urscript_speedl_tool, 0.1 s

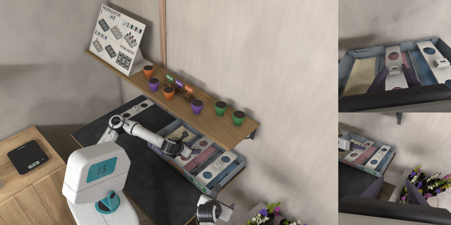R 223 1095 656, 38 71 60, 85 0 -53, 77. L 134 1195 1047, 55 65 52, 69 0 -73, 54. Base. Camera 2153, 0 66 75, 100 1 0

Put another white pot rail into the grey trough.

speedl(in_tool([0.000, 0.000, 0.000, 0.00, 0.00, 0.00]), a=5) # right
rq_move(102) # right
speedl(in_tool([0.031, -0.001, -0.047, 0.00, 0.00, 0.00]), a=5) # left
rq_move(148) # left
set_base([0.000, 0.000, 0.00])
